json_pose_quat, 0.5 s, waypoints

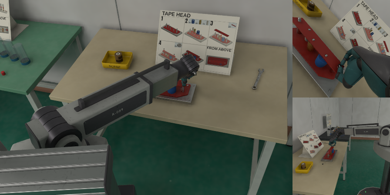R 534 -446 84, -1 1 -100, 100 -6 -1, 0, tips 19 36 104, 20 57 103, 7 33 75, -8 29 68, -17 31 60. Base. Camera -508 -346 1058, 70 6 -71, -1 -100 -10
{"arm": {"position": [0.534, -0.446, 0.084], "rotation": [0.009, -0.729, -0.684, -0.001], "gripper": 0.000, "thumb": [0.019, 0.036, 0.104], "index": [0.020, 0.057, 0.103], "middle": [0.007, 0.033, 0.075], "ring": [-0.008, 0.029, 0.068], "little": [-0.017, 0.031, 0.060]}, "base": [0.000, 0.000, 0.000]}

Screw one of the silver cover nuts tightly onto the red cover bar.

{"arm": {"position": [0.531, -0.441, 0.081], "rotation": [0.005, -0.973, -0.230, 0.004], "thumb": [0.019, 0.046, 0.098], "index": [0.021, 0.047, 0.097], "middle": [0.007, 0.033, 0.071], "ring": [-0.008, 0.029, 0.064], "little": [-0.017, 0.031, 0.058]}}
